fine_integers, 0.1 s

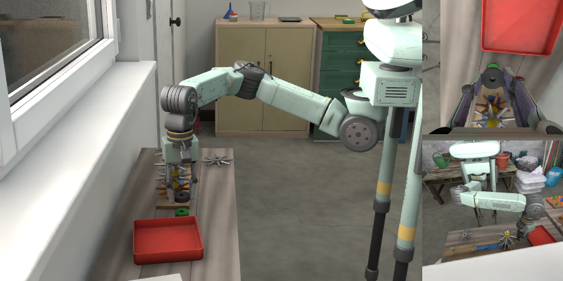R 706 255 72, 0 0 -100, 95 32 0, 41. Base. Camera 521 1411 644, 9 -93 -35, -100 -9 0
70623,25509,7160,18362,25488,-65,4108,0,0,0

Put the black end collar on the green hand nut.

70629,25540,5083,18365,25494,-25,3537,2,-4,0
